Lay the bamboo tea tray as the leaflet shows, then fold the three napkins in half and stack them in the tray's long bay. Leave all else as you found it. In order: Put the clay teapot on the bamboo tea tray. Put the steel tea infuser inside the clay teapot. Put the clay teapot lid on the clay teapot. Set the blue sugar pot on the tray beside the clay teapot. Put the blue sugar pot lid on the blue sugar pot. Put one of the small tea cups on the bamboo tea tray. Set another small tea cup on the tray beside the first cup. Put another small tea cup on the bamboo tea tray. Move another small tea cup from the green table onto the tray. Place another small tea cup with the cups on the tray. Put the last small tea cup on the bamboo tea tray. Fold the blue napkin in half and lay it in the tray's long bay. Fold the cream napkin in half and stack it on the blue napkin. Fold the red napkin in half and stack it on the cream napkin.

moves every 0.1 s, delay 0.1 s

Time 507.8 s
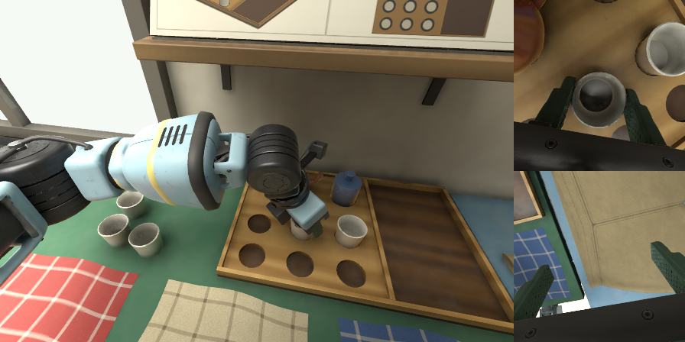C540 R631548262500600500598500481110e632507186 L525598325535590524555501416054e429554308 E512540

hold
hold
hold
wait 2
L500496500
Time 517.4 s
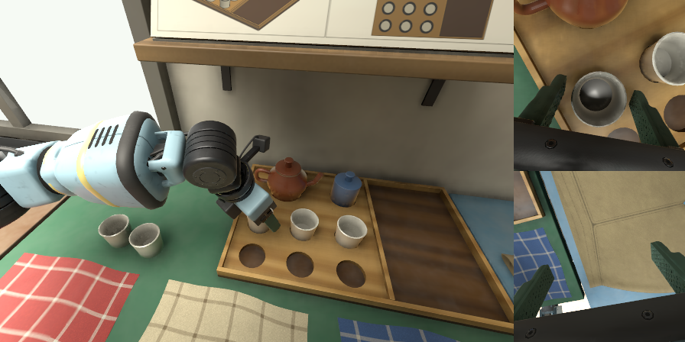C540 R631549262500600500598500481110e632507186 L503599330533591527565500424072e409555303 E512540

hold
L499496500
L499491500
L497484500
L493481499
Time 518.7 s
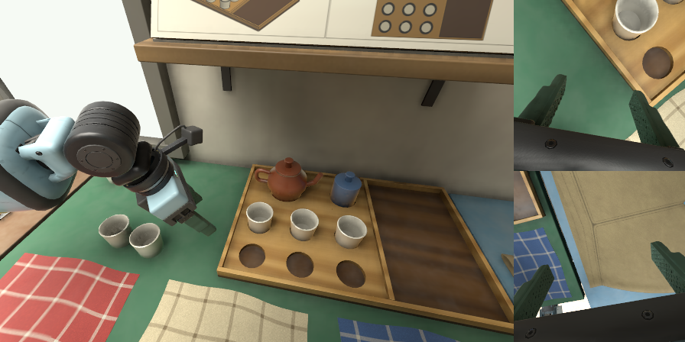C540 R631549262500600500598500481110e633507186 L472590321538591519545501411072e382551288 E512540

L453503488500513500500
L457505490500510500500
L467510494
L478514497
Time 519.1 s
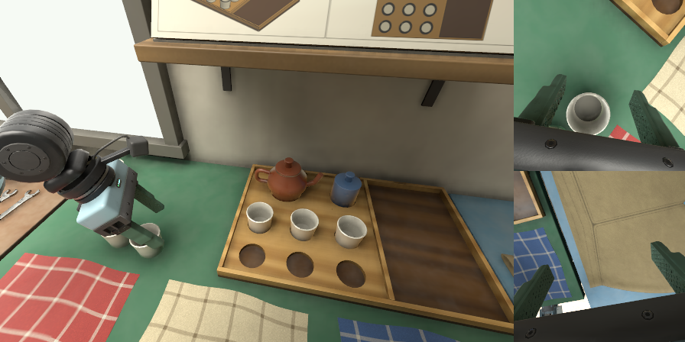C540 R631549262500600500598500481110e633507186 L453592316541590513529501404072e367550271 E512540

L489518499
L496519500
L499516500
L500510500
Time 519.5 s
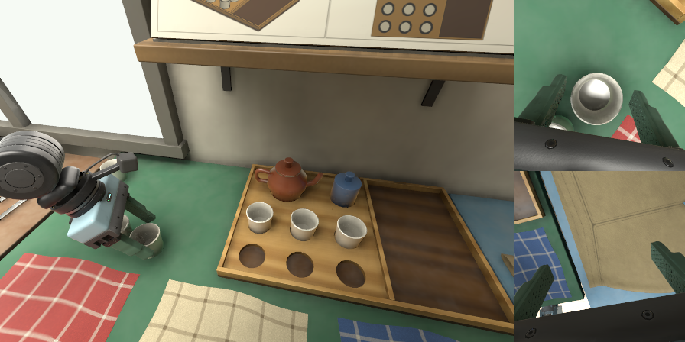C540 R631549262500600500598500481110e632507186 L449600316541591513529500404072e363551265 E512540

hold
L500501500
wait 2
L500500500500500500497
hold
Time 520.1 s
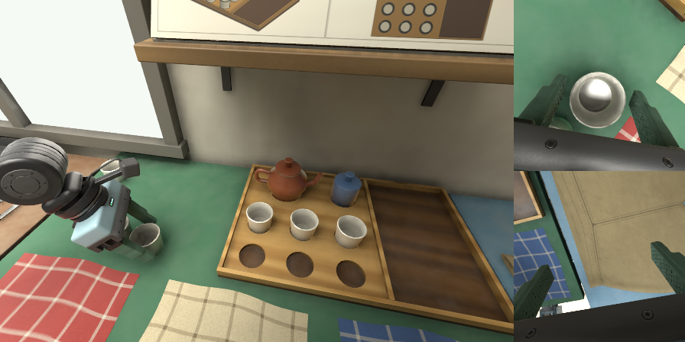C540 R631549262500600500598500481110e632507186 L449601316541591513529501404072e363551265 E512540

L500500500500501500497
hold
L500500500500500500497
hold
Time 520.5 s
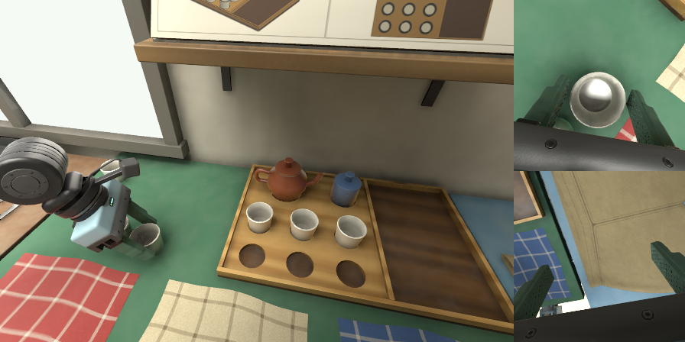C540 R631549262500600500598500481110e632507186 L449601316541591512528501404066e363551265 E512540

L500500500500500500497
hold
L500500500500500500497
hold
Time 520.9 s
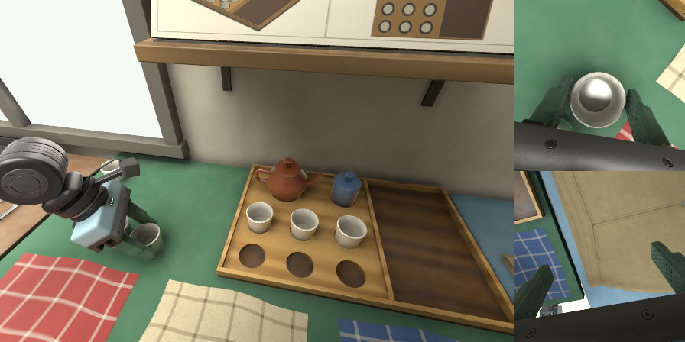C540 R631549262500600500598500481110e632507186 L449601316541591512528501404057e363551265 E512540

L500500500500500500497
hold
L500501500500500500497
hold
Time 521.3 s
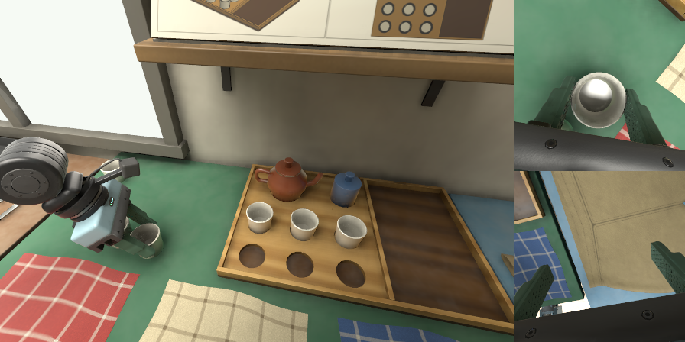C540 R631549262500600500598500481110e632507186 L449601316541591512528501404053e363551265 E512540

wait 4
L501496500
L502492500
L504485500
L508481498e504493507
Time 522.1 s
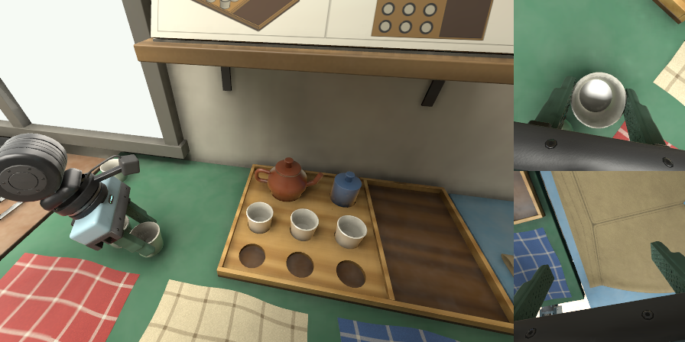C540 R631549262500600500598500481110e633507186 L449598316541591512528500404053e364551266 E512540

L518484496500499500500
L528489495499498500500
L537494494499495500500
L542497494500492500500
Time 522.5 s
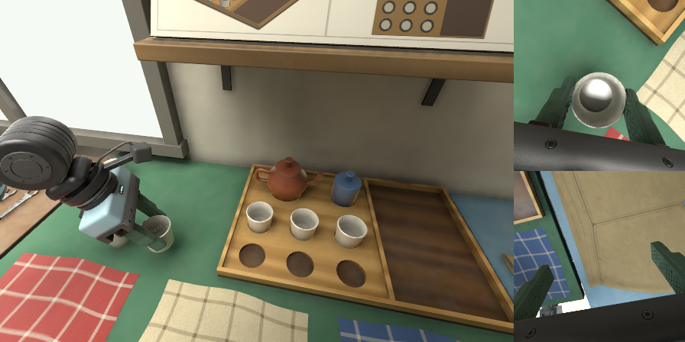C540 R631549262500600500598500481110e632507186 L460592314540591513532500405053e369550275 E512540

L546498493500489500500
L547499492500487500500
L548500492500487500500e542501537
L548500492500487500500e549499536
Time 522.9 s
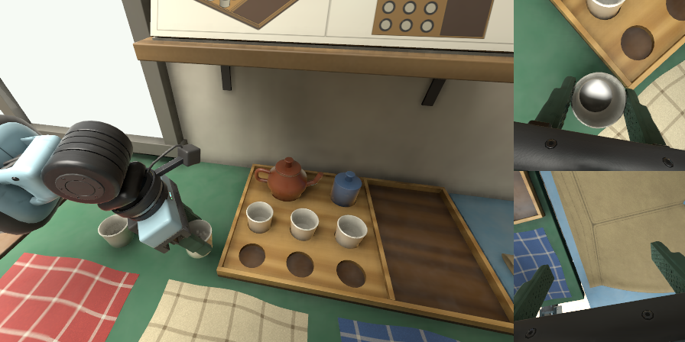C540 R631549262501600500598499481110e632507186 L481592311537591520548500412053e385551291 E512540

L548500493500486500500e551500533
L548500493500486500500e556501530
L548500492500487500500e558500525
L547500492500488500500e559500519
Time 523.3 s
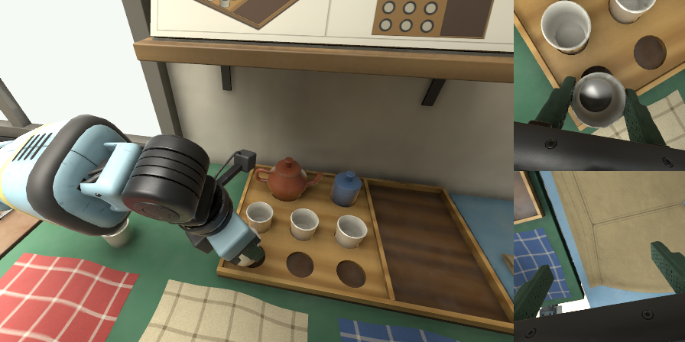C540 R631549262500600500598499481110e632507186 L501592308532591527565501424053e409551304 E512540

L548500493500490499500e558499514
L548501494500493499500e556499509
L548500494
L548499494
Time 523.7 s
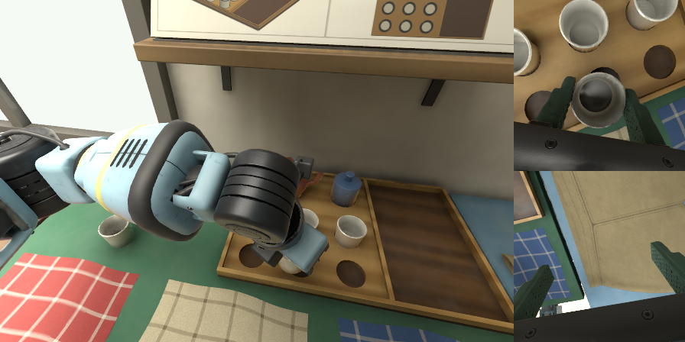C540 R631549262501600500598499481110e632507186 L522592306529591531573500431053e433551308 E512540

L546501494
L542502494
L533505495e532499496
L524507496
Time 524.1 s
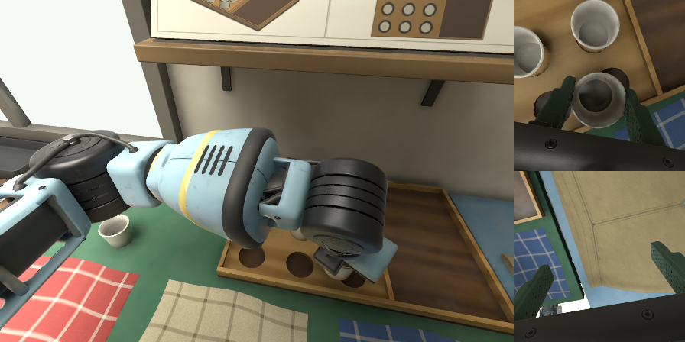C540 R631549262500600500598499481110e632507186 L538593304529591531572500431053e447552307 E512540

L514507497
L506505498
L502503500
hold
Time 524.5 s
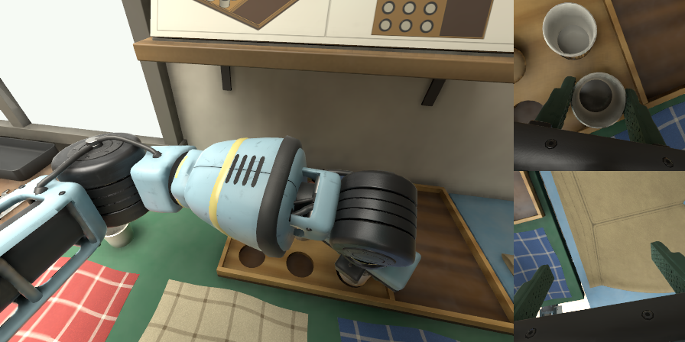C540 R631549262500600500598500481110e632507186 L544596303529591531572500431053e454552306 E512540

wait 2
L499500500
L499501500
L499503501
L500504501
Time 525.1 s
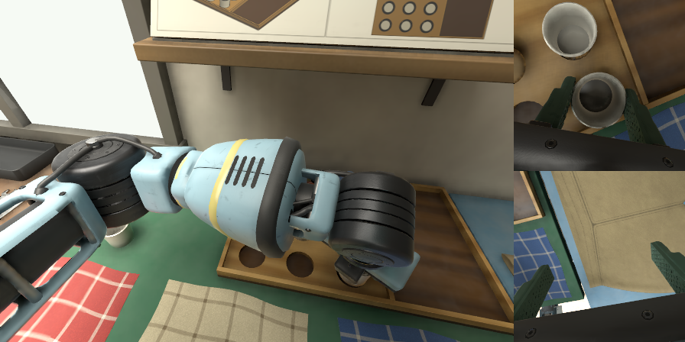C540 R631549262500600500598500481110e632507186 L544596303529590531572500431053e454553306 E512540

L500505501
L500505500
L500504500
L500503500
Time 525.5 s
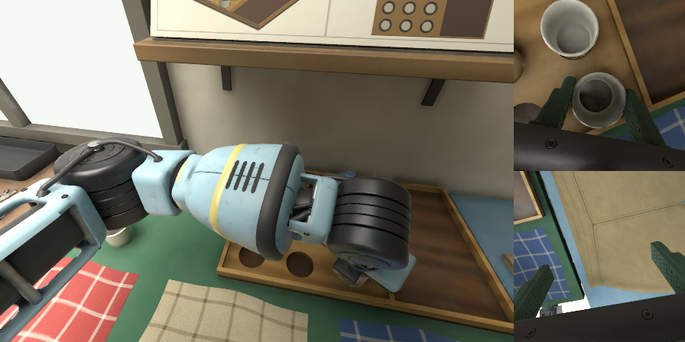C540 R631549262500600500598500481110e632507186 L544598303529590531572500431053e454554306 E512540

hold
hold
L500501500500500500518
hold
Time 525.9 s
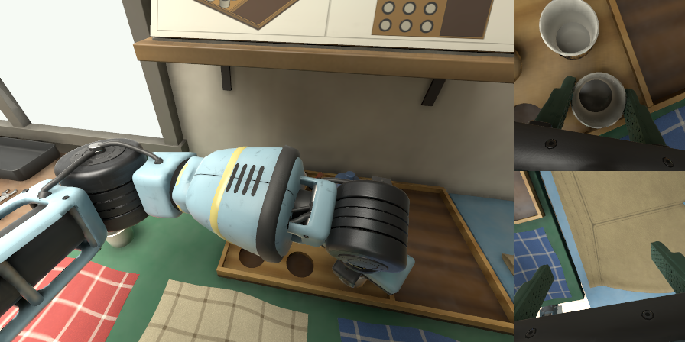C540 R631549262500600500598500481110e632507186 L544599303529590531572500431053e454554306 E512540

hold
hold
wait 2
L499495500
L499490500
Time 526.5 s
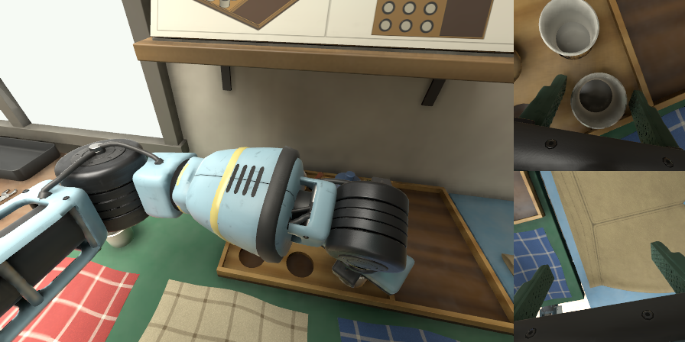C540 R631549262500600500598500481110e632507186 L544599303529590531572500431071e454554306 E512540

L497484500
L493481500
L481483501
L469489503e471493505
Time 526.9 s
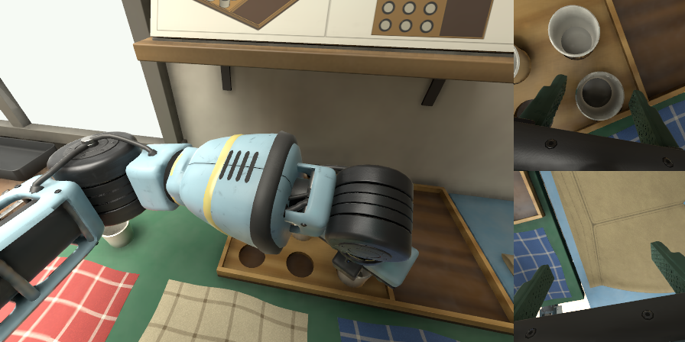C540 R631549262500600500598500481110e632507186 L541592303530590531572500431071e450551307 E512540

L458495506e458496505
L451498508e450499503
L449500509500501501500
L449501509
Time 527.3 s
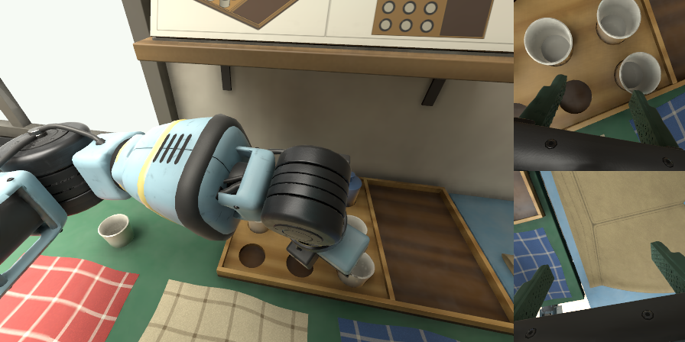C540 R631549262500600500598500481110e632507186 L523589305530590531572500431071e430550308 E512540

L448501509
L448501510499501500500
L449501510e443499482
L448500510e443496477
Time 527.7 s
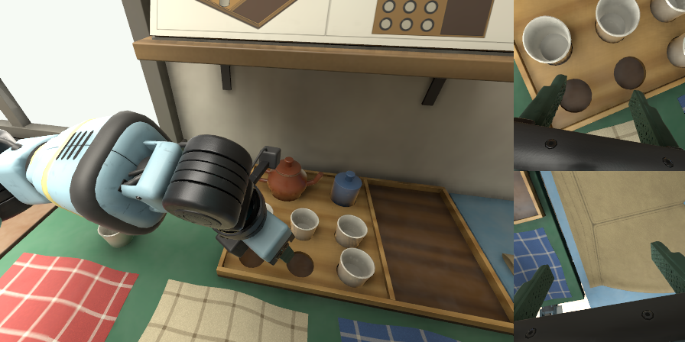C540 R631549262500600500598500481110e632507186 L500590309530591530571500430071e406551302 E512540

L448500510
L448501510500501500500
L448501511
L448500511
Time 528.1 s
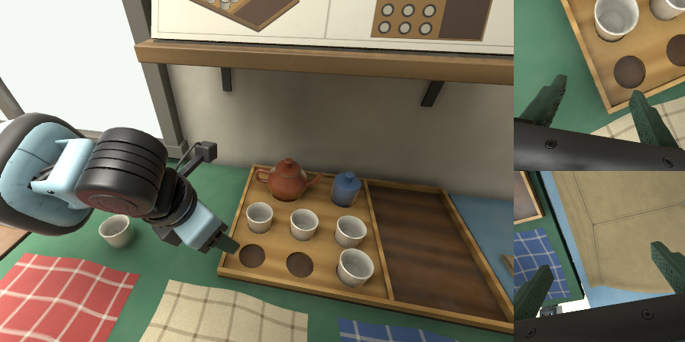C540 R631549262500600500598500481110e633507186 L478591313531590530570500429071e383551289 E512540

L449500510500501501500
L449500510500501501503
L448500511
L448501511500500500500
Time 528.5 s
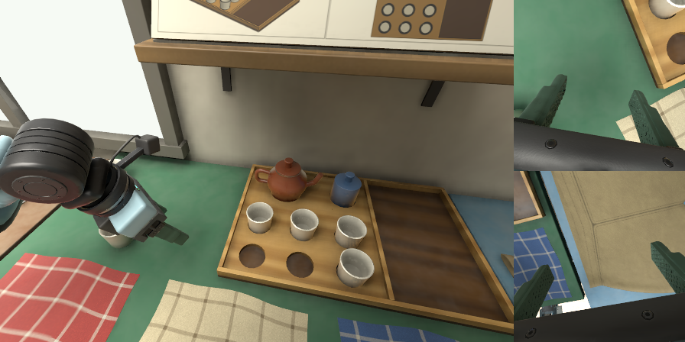C540 R631549262500600500598500481110e633507186 L456590317530591529569500428074e366549271 E512540

L451503510
L455505509
L466509507
L477513505
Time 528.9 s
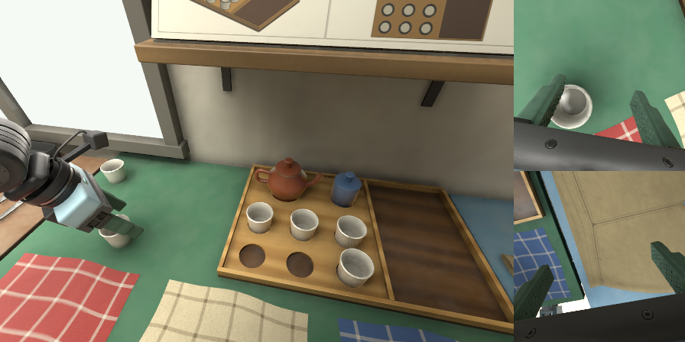C540 R631549262500600500598500481110e633507186 L435592321530591529569500428074e359547256 E512540

L488517503500500500500
L496519501
L500516500
L500511500
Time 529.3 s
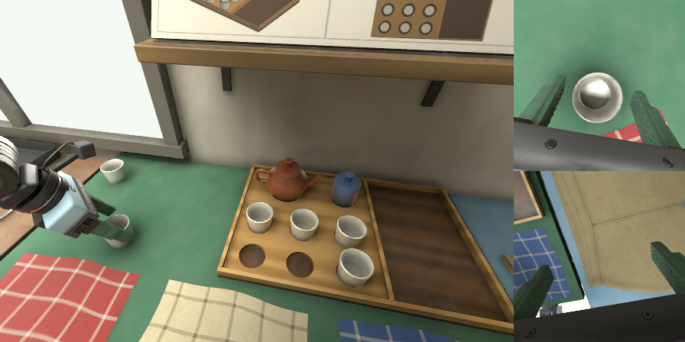C540 R631549262500600500598500481110e633507186 L431599322531591529569500427074e358548254 E512540

L500505500
hold
hold
L500500500500500500497
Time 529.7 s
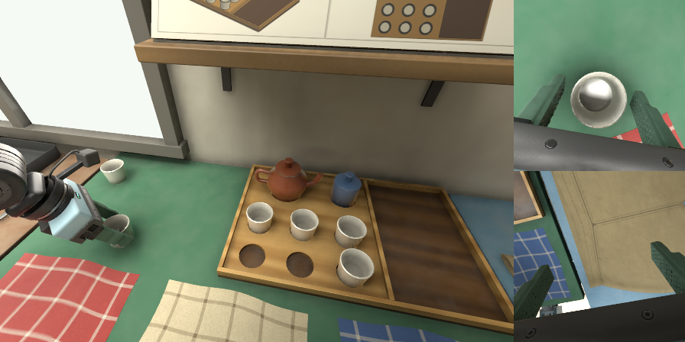C540 R631549262500600500598500481110e633507186 L431601322531591529569500428074e358548254 E512540

hold
L500500500500500500497
hold
L500500500500500500497
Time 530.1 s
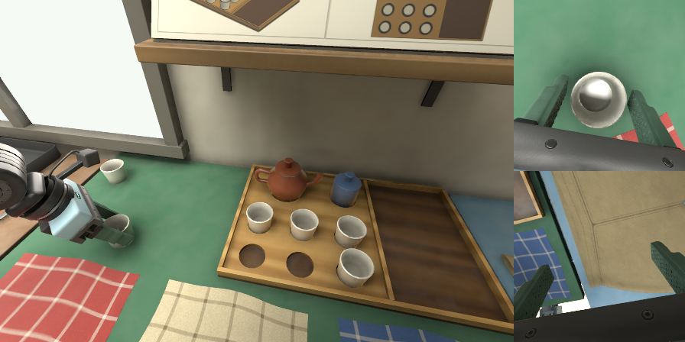C540 R631549262500600500598500481110e633507186 L431601322531591529569500428068e358548254 E512540

hold
L500500500500500500497
hold
L500500500500500500497
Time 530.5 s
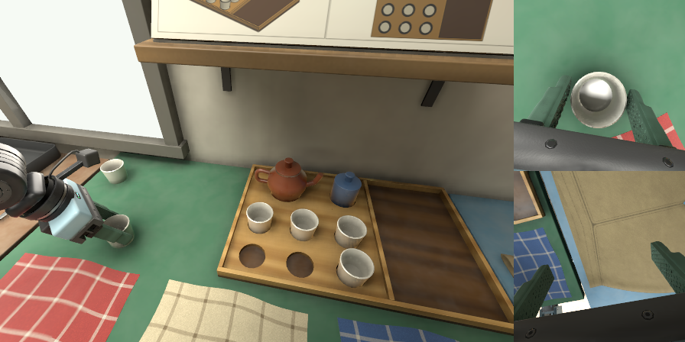C540 R631549262500600500598500481110e633507186 L431601322531591529569500428062e358548254 E512540

hold
L500500500500500500497
hold
L500500500500500500497
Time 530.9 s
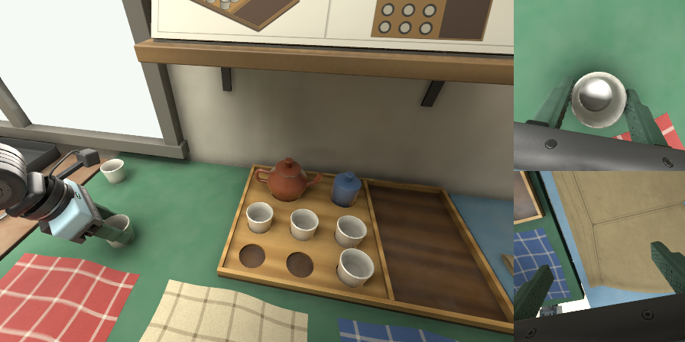C540 R631549262500600500598500481110e633507186 L431601322531591529569500428056e358548254 E512540

hold
L500500500500500500497
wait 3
L501495500
L502490499
L505484499
